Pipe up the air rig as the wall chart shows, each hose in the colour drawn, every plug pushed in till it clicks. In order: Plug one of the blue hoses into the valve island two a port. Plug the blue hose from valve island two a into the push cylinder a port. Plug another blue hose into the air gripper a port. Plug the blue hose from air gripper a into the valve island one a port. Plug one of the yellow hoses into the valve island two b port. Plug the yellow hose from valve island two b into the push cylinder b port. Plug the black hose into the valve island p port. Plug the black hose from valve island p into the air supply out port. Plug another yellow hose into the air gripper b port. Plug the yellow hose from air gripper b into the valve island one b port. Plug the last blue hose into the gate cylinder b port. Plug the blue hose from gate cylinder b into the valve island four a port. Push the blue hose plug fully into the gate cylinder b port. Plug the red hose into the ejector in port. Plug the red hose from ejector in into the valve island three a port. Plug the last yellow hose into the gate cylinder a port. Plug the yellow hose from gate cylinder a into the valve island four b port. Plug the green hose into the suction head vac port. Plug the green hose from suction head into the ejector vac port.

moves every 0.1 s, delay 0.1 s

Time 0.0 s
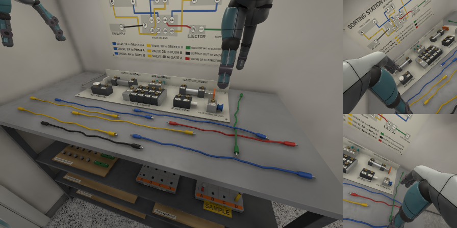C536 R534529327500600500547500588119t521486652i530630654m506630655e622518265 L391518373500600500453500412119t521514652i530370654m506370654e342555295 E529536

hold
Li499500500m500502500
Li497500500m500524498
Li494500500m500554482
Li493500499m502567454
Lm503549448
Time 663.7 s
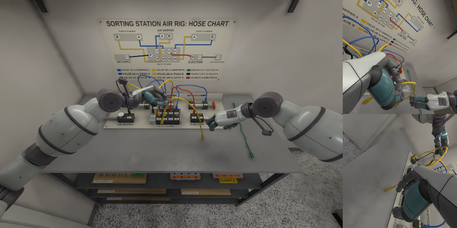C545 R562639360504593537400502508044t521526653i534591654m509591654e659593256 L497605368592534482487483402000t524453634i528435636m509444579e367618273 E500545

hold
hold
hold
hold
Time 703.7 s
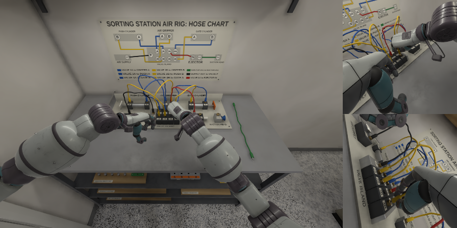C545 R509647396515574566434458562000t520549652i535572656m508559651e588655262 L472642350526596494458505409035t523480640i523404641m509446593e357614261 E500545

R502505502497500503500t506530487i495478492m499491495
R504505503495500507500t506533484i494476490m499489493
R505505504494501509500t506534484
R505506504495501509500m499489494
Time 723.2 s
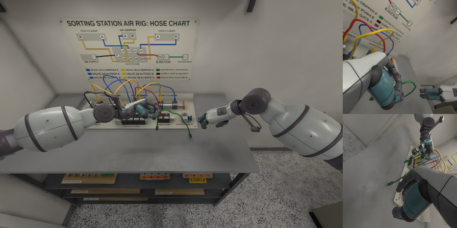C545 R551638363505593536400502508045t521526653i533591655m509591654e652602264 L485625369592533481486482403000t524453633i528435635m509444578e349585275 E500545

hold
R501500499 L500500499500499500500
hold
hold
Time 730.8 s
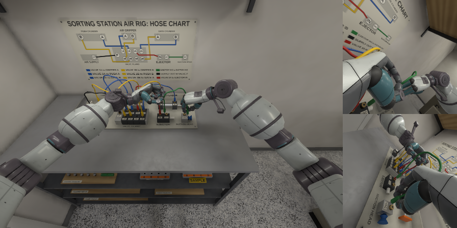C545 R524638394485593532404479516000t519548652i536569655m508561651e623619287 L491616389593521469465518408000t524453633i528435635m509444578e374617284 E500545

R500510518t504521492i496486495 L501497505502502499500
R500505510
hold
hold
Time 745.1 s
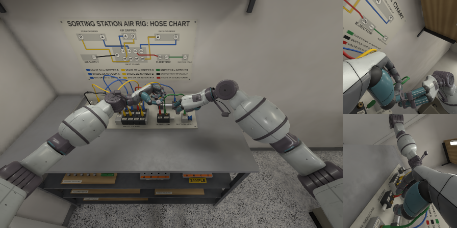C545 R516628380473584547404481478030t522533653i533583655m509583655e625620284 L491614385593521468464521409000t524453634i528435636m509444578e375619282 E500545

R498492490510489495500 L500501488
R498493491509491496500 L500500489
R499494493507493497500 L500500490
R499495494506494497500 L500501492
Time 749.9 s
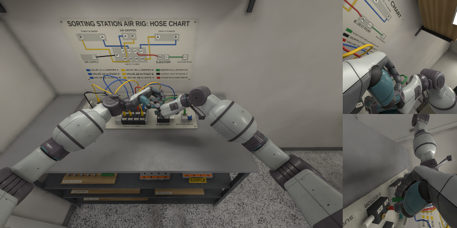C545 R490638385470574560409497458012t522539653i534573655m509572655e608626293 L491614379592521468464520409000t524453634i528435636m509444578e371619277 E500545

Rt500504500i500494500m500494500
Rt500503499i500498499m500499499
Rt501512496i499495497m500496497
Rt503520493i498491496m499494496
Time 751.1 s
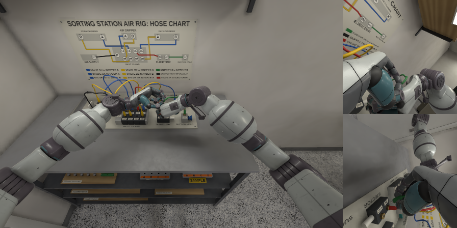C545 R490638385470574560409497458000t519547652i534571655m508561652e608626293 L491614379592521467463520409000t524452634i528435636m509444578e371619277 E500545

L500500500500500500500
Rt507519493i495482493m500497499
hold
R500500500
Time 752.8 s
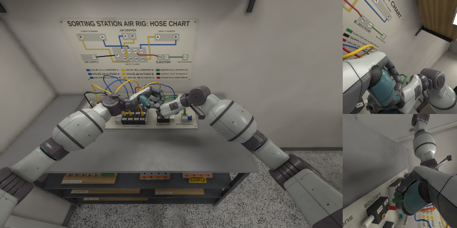C545 R490638385470574560409497459000t520547652i534570655m509561653e608625293 L491614379592521467463520409000t524453634i528434636m509445580e371619277 E500545

Lt497526506i495468505m500500508
Lt497527504i497480503m500499507
Rt510520493i495479491m499500500 Lt497525502i499494500
Lt497525502
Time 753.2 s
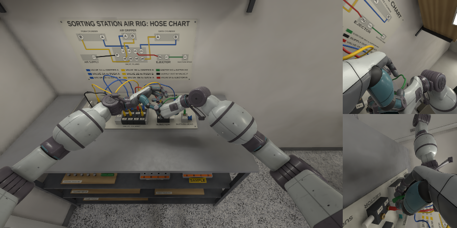C545 R490639385470573562409498458000t520547652i534571655m509561653e609626293 L490614379592521467463520409025t522470638i523403642m509446591e371619278 E500545

Rt510519493i496480492m499494496 Lt497523501
Lt498518500
L503503497t498516501
Rt509520493i496479491m500498499 L502503497t500515501
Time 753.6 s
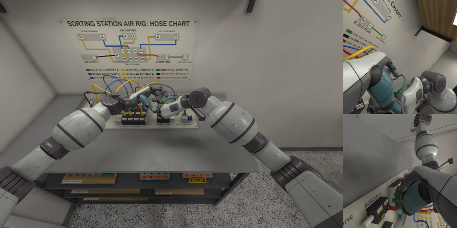C545 R490639385469572563409498458000t521546652i534571656m508558651e609626292 L490614380592521467463520409037t521482637i523403641m509445593e371619278 E500545

L500503496t502515502
L493502496
L484500496t501509501
L472498498t499498500
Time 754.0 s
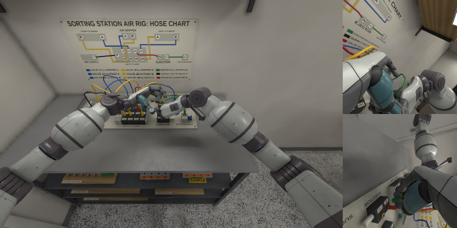C545 R490638385470573562409498458000t521546652i536570655m508558651e609626292 L488614379592521467463520409050t523495639i523403641m509445593e370618277 E500545

R499500500497502499500 L463497498t500488500
R500500499497506501500 L457500494500499501500t500488501e478489480
R501499499496510502500 L458503487500498504500t500490500e471483475
R501497498495514503500 L467509478501495510500t500495500e464474471
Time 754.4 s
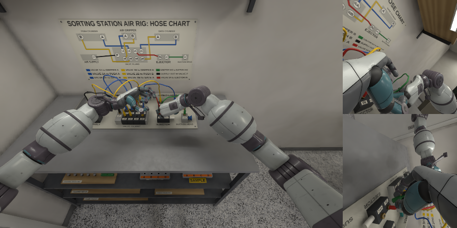C545 R490638385473575560407495464000t521546652i536570655m508558651e608626293 L473614377592522469464520409039t523484640i523404641m509445593e364616270 E500545

R501496498495517504500 L479515470501493515500
R501497499495518504500 L486518466501493518500
R502497499495518504500t510520493i494479491m500497498 L490521467501493519500
R501498499494518504500 L493520473501492519500
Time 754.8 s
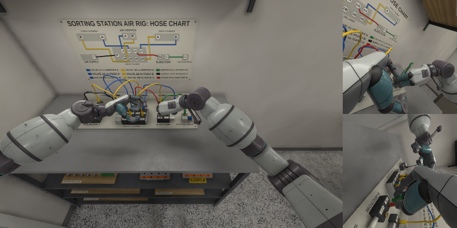C545 R491637385483579559402488487000t521546652i536570655m508558651e607630290 L464621365588542478470514406035t523480640i523404641m509445593e349603258 E500545

R501497500494518504500 L494517480501492518500
R500497501495517503500 L495511486501493517500
R501498501496516503500 L497509490501494516500
R500498501496515503500 L498508491501494515500
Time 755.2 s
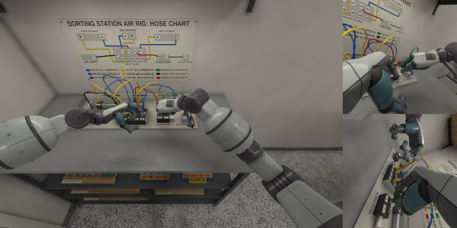C545 R492636385493583555402483513000t522546652i537570655m508558650e603635287 L461628357577562488478508403035t523480640i523404641m509445593e339585253 E500545

R501499500496515503500 L498510492501494516500
R500498501495516503500 L498510492501493516500
R501499501495517503500 L498512492501493518500
R500498502495518504500 L497512492502492519500
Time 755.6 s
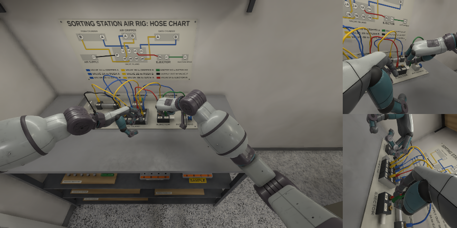C545 R493636385500587550409480535000t522546652i537570655m508558650e596640284 L460633354563578495485505401035t523480640i523404641m509445593e338580253 E500545

R501498502495518504500 L498512493502492519500
R500498502494518503500t511520493 L498512493501492518500
R500499503494518503500 L499512493501493517500
R501500505495518503500e471509497 L499511494501494515500
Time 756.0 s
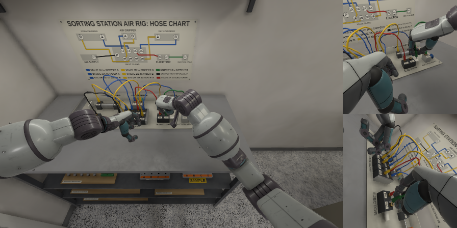C545 R493635385507591541422479559000t523546652i537570655m508557650e586644283 L458638351541591502496504400035t523480640i523404641m509445593e340584255 E500545

R503502509496516503500 L499510495501495513500
R502505515497513502500 L500506496500496509500
R502512524498507501500t501522492i494485495m500497499 L500505498500498505500
R502515529 L500502500
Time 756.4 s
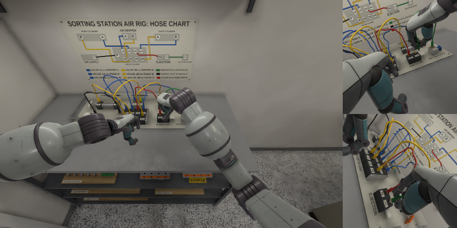C545 R494637390510594534437480575000t523546653i537570655m508557650e576647283 L457642350527596506502505400035t523480640i523404641m509445593e343590259 E500545

R501514526
R500509518
R499504508t503522492i496482494
hold
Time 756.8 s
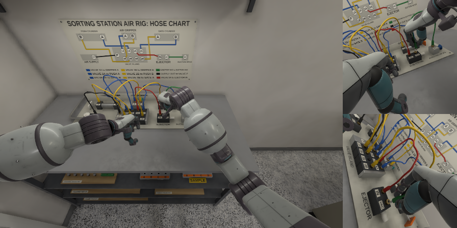C545 R495642399511594533437480575000t521547652i535571656m509557650e574646286 L457642350526596506502506400035t523480640i523404641m509445593e344590259 E500545

hold
hold
hold
hold
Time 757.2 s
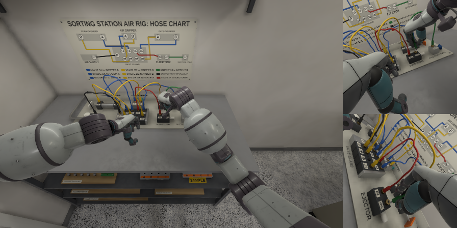C545 R495642399510594534437480575000t521547652i536571657m509557650e574646286 L457642350526596506502506400035t523480640i523404641m509445593e344590260 E500545

R501499500
hold
hold
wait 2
R499502499503500500500
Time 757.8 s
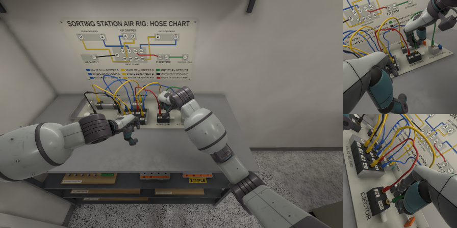C545 R495642399510594534437480575000t521547652i536571657m509557650e574646286 L457642350526596506502506400035t523480640i523404641m509445593e344590260 E500545

R499503497506500501500
R499505496508500502500
R499504496508500502500i495482493m499496499
R498505496508500502500
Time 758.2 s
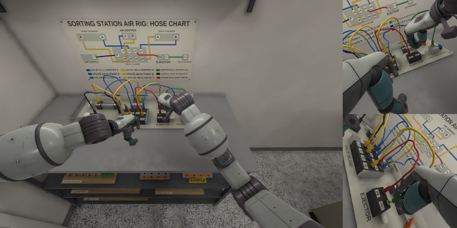C545 R494643399509591541437473573000t521547652i536571657m509557650e575648282 L457642350526596506502506400035t523480640i523404641m509445593e344590260 E500545

R498505497509500502500
R499505498 L500500500
R500503501
R500501503501500500500
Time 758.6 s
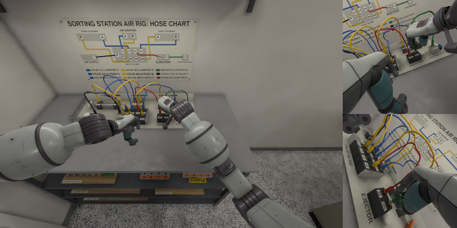C545 R494645398507587549438465570000t521547653i535570656m508556651e577651276 L457642350526596506502505400035t523480640i523404641m509445593e344590260 E500545

R500503503
R500503503
R500502503
R500501503
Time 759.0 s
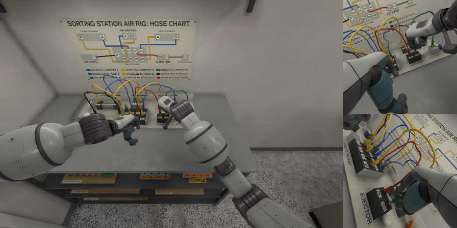C545 R494646399507586550438465570000t521547653i535570656m508556651e576651276 L457642350526596506502505400035t523480640i523404641m509445593e344590260 E500545

R500502503
R500501503
R500502503
R500502503
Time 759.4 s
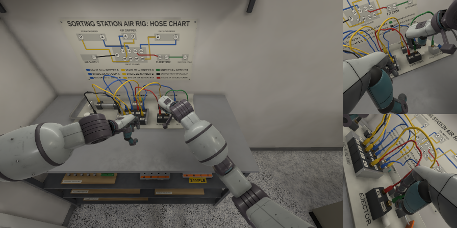C545 R494646401507587550438465570000t521547653i535570656m508556651e576651276 L457642350526596506502506400035t523480640i523404641m509445593e344590260 E500545

R501502503
R501503503
R500500500
hold
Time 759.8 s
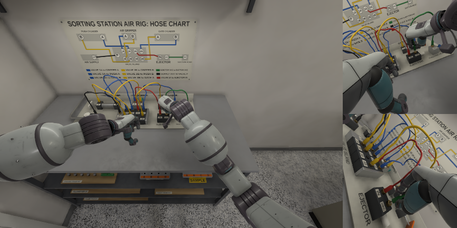C545 R494647402507587550438465570000t520547653i535570656m508556651e576651277 L457642350526596506502506400035t523480640i523404641m509445593e344590260 E500545

R500500500
hold
hold
hold
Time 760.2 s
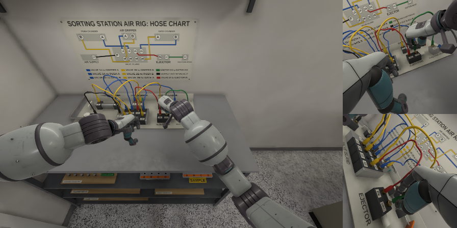C545 R494646401507587550438465570000t520547653i535570656m508556651e576651277 L457642350526596506502506400035t523480640i523404641m509445593e344590260 E500545

R500502502
R500503503
hold
R500504502
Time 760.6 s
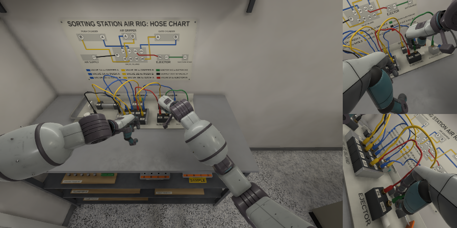C545 R494647402507587550438465570000t520547653i535570656m508556651e576651277 L457642350526596506502506400035t523480640i523404641m509445593e344590260 E500545

R500506501
R500507500
hold
hold
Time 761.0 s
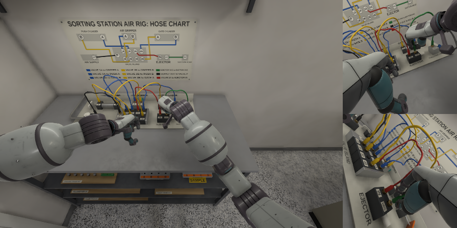C545 R494647402507586550438465570000t520547653i535570656m508556651e576651277 L457642350526596506502506400035t523480640i523404641m509445593e344590260 E500545

hold
R500506500503500499500t505533486i494478491m499491495
R500506498507500499500t506536484i494476490m498490494
R500506497509500499500t506536483m499490494
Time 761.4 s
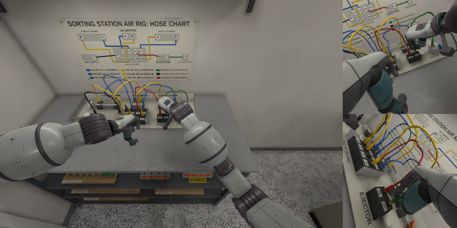C545 R494648401508585552438463569000t520548652i536570656m507556651e576651276 L457642350526596506502505400035t523480640i523404641m509445593e344590260 E500545

R500507497508500499500
R500508498505500500500t506535484m498489494
R501510499502500501500
R501513500500500502500
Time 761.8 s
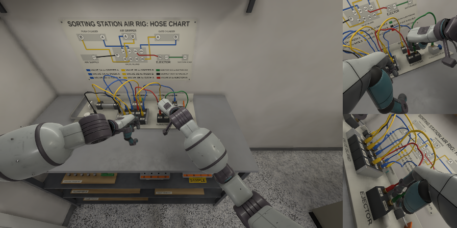C545 R494648401507580560438456565000t521549652i542567655m508557651e577654271 L457642350526596506502506400035t523480640i523404641m509445593e344590260 E500545

R501515501499500502500
R502517501499500502500
R502518502
Rt506534484i487478491m498487493
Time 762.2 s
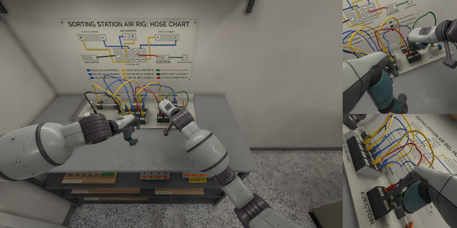C545 R494650400504580560440454565000t521551652i542567656m509557651e577655269 L457643350526596506502506400035t523480640i523404641m509445593e344590261 E500545

R501512504499500500500
hold
Ri490475490
Ri491474489
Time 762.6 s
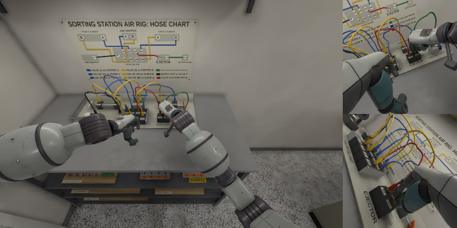C545 R494650400503580560440453565000t520551652i538570657m508557651e578655268 L457642350526596506502506400035t523480640i523404641m509445593e344590261 E500545

hold
R502511505498500501500
R503511505497500503500i494471488
R503512505497501503500
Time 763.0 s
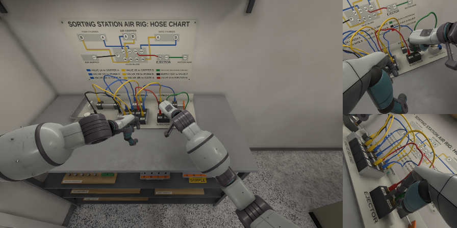C545 R494650400502581559440453565000t520551652i533574658m508556651e578655268 L457642350526596506502506400035t523480640i523404641m509445593e344590261 E500545

R502514505499501502500
R501515505
R501515504499500500500
hold
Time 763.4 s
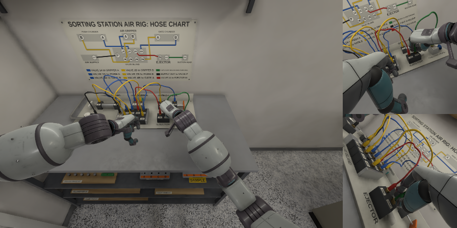C545 R494651400499581559442452566000t521551652i535573657m508557651e578655267 L457642350526596506502506400035t523480640i523404641m509445593e344590261 E500545

hold
R501514506495501499500
R501514508491501499500
R501514509489500499500
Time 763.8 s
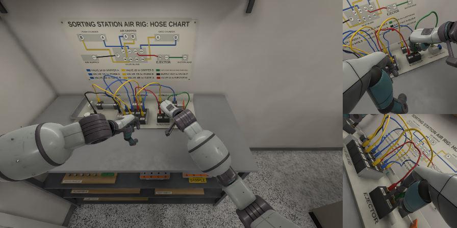C545 R494651400499583556443454568000t521551652i535573657m508557651e578655268 L457642350526596506502506400035t523480640i523404641m509445593e344590261 E500545

R501514509489500499500
hold
hold
hold
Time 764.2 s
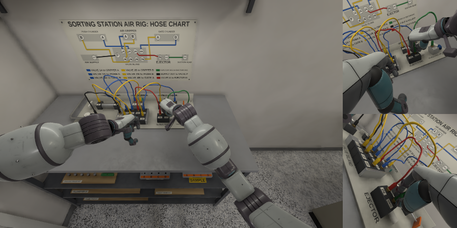C545 R494651400499588547442461572000t521551652i535573657m508556651e578652274 L457642350526596506502506400035t523480640i523404641m509445593e343590261 E500545

R501506506t505530486i494475490m499491494 L486499500
R501502506t503513494i497489496m501504499 L472498497
R501501505499501499500t501493500i499502497m501514502 L460496494
Rt500486501i499508498m501521503 L455495492
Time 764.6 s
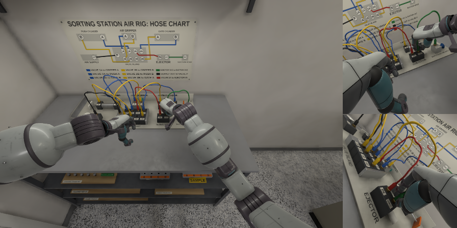C545 R494651400499589546442462572000t522550652i536574657m508558651e578652274 L450641348526596506502506400035t523480640i523404641m509445593e340586256 E500545

Rt500484502i499511499m501523504 L451494491
R500502501500500500500t500488501i499507498m500518502 L450495490
Rt500496500i499501499m500512501 L450494490
R500502499 L450494489
